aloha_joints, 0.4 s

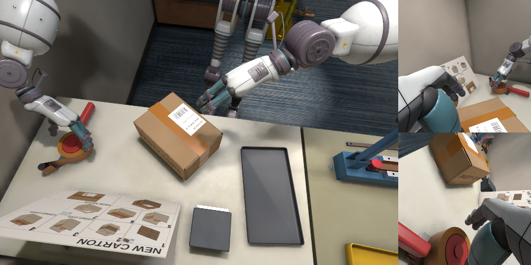R joints 92 44 -103 49 -35 53 62, 865 -412 82, 38 1 -92, -1 100 0, 119, tips 22 -13 152, 30 129 154, 5 130 155. L joints 96 56 -92 117 61 -29 56, 660 45 291, 1 -49 -87, -88 41 -24, 97, tips 21 0 153, 29 -117 155, 6 -116 155. Torso joints 535. Base. Camera 1032 104 784, -44 -12 -89, -33 95 3
[1.672, 0.975, -1.610, 2.044, 1.061, -0.514, 0.973, 0.81, 0.021, 0.000, 0.153, 0.029, -0.117, 0.155, 0.006, -0.116, 0.155, 1.605, 0.774, -1.803, 0.850, -0.616, 0.934, 1.075, 1.00, 0.022, -0.013, 0.152, 0.030, 0.129, 0.154, 0.005, 0.130, 0.155, 0.535, 0.000, 0.000, 0.000]

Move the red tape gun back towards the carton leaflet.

[1.671, 0.973, -1.612, 2.041, 1.062, -0.514, 0.972, 0.82, 0.021, 0.001, 0.154, 0.029, -0.117, 0.155, 0.006, -0.116, 0.155, 1.802, 0.933, -1.888, 1.206, -0.721, 0.869, 1.307, 1.00, 0.022, -0.013, 0.152, 0.030, 0.129, 0.154, 0.005, 0.130, 0.155, 0.535, 0.000, 0.000, 0.000]
